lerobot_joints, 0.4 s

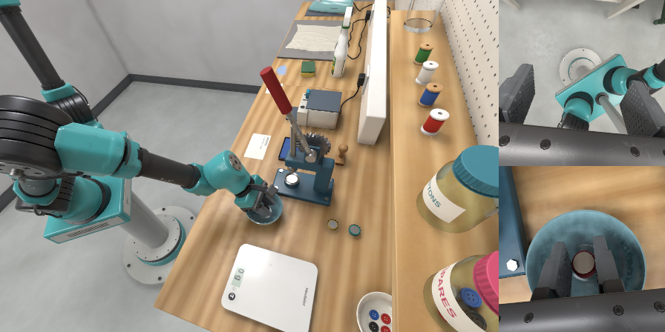R joints 17 31 115 -109 28 -65, 659 -454 924, 45 -34 -82, -60 -80 0, 26. L joints -60 -1 90 -13 83 -163, 333 36 1442, 26 -33 -91, -67 -74 7, 94. Camera 586 -786 1572, 8 61 -79, 95 -28 -12
{"right_j1.pos": 17.0, "right_j2.pos": 31.3, "right_j3.pos": 115.4, "right_j4.pos": -108.7, "right_j5.pos": 28.1, "right_j6.pos": -65.0, "right_grip.pos": 28, "left_j1.pos": -59.6, "left_j2.pos": -0.9, "left_j3.pos": 90.4, "left_j4.pos": -13.4, "left_j5.pos": 83.1, "left_j6.pos": -163.4, "left_grip.pos": 100}

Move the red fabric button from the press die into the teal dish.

{"right_j1.pos": 17.3, "right_j2.pos": 31.8, "right_j3.pos": 115.5, "right_j4.pos": -110.2, "right_j5.pos": 28.0, "right_j6.pos": -63.7, "right_grip.pos": 0, "left_j1.pos": -59.6, "left_j2.pos": -0.9, "left_j3.pos": 90.3, "left_j4.pos": -13.4, "left_j5.pos": 83.2, "left_j6.pos": -163.4, "left_grip.pos": 100}
